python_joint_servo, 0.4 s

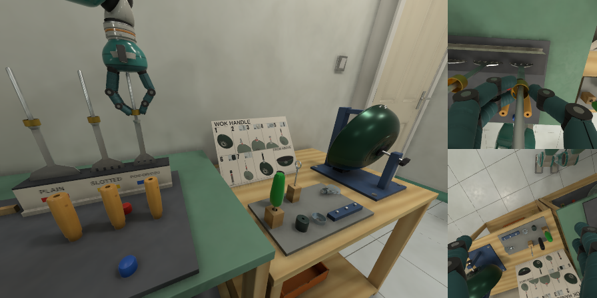R joints 120 90 -64 110 127 -116 -33, 328 -296 455, -1 0 -100, 0 100 0, 126, tips 0 -75 146, 12 74 147, -12 74 147. L joints 101 49 -73 58 -84 96 -38, 607 232 244, 0 0 -100, 37 -93 0, 14, tips 0 16 146, 12 -15 147, -12 -16 147. Torso joints 470. Base. Camera 200 0 281, 94 0 -35, 0 -100 0
right.servo_j([2.103, 1.577, -1.119, 1.912, 2.213, -2.017, -0.584])
right.gripper.move(0.126)
right.move_thumb(0.000, -0.075, 0.146)
right.move_index(0.012, 0.074, 0.147)
right.move_middle(-0.012, 0.074, 0.147)
left.servo_j([1.756, 0.854, -1.280, 1.004, -1.472, 1.668, -0.665])
left.gripper.move(0.014)
left.move_thumb(0.000, 0.016, 0.146)
left.move_index(0.012, -0.015, 0.147)
left.move_middle(-0.012, -0.016, 0.147)
torso.move(0.470)
base.move(0.000, 0.000, 0.000)

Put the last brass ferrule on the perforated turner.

left.gripper.move(0.028)
left.move_thumb(0.000, 0.024, 0.146)
left.move_index(0.012, -0.023, 0.147)
left.move_middle(-0.012, -0.025, 0.147)
